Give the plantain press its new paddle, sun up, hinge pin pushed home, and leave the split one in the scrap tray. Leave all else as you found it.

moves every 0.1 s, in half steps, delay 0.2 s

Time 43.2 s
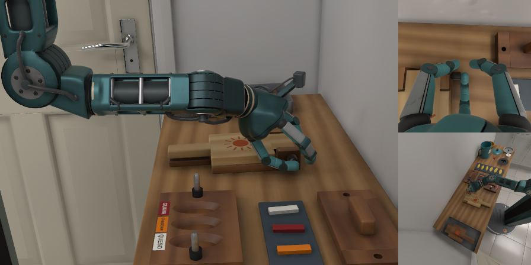C523 R542599450564576502465532412024t500480652i518510652m482510652e433550434

R475430498t500483500i515509500m485509500
R477416502t500486500i513508500m487508500
R478414506
R480422505
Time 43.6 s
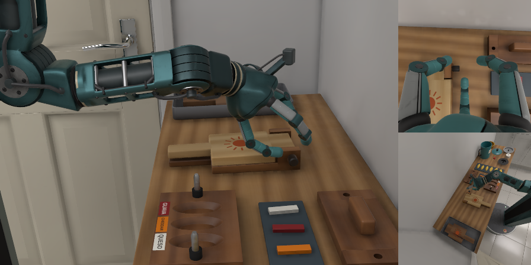C523 R536586448565576503465532412061t500460653i533519652m467519652e428549435

R482434504
R486450504
R492464502
R496480502
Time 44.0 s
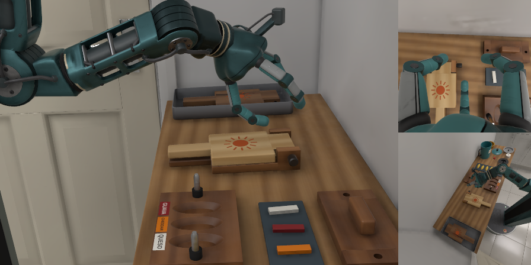C523 R532571449564576502465532412074t500455653i539523652m461523652e425549435

R500492500
hold
hold
hold
